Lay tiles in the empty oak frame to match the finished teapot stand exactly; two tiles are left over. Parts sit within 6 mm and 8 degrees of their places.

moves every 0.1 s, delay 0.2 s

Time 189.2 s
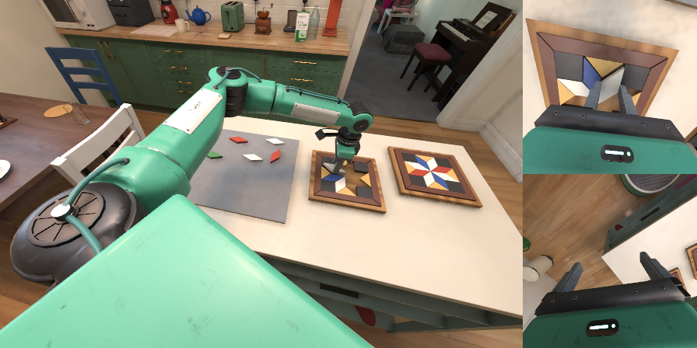C549 R653571239499600501421499562110e626509149 L570636371500600500523500597033e478561368 E538549

Le502499500
Re501504503
Re502495503 Le501499500
hold
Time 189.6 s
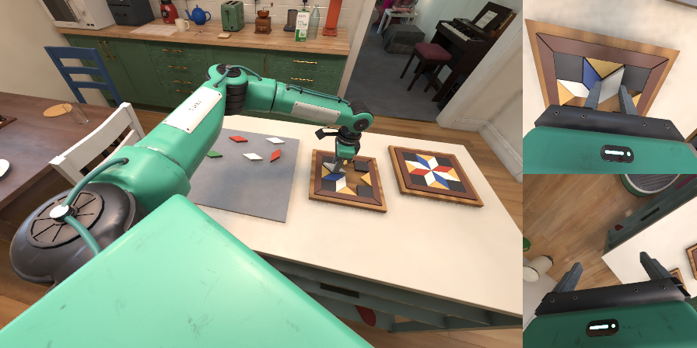C549 R653569239499600500421499562110e626509149 L570635371500600501523499597033e478559368 E538549

hold
hold
hold
hold
L498499500
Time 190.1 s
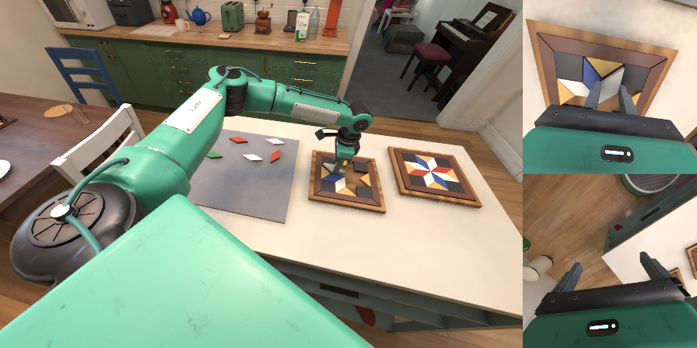C549 R653571239499600501421499562110e626510149 L570636371500600500523500597033e478560368 E538549

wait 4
L499501500
L499502500
L499504499
L498505499
L498505500
